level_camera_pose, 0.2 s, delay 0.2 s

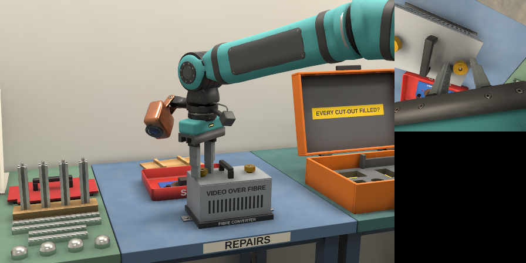R 11 338 1070, 0 100 0, -62 0 -78, 38. Camera 454, 0 23 97, 100 0 0
R503584517500600500438500422038

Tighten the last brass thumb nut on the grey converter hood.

R503584517500600500535500406038
